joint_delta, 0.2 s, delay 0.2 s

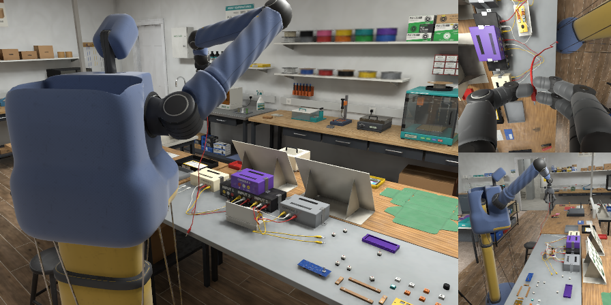R joints 136 34 -119 117 -69 34 28, 650 -146 552, -1 5 -100, -79 61 4, 2, tips 0 -14 159, 15 6 161, -15 13 161. Torso joints 906. Base. Camera -1071 -642 890, 93 19 -30, 20 -98 -1

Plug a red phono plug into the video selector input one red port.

R444418512421506478638498t500504498i500498498m500496498 B500500500
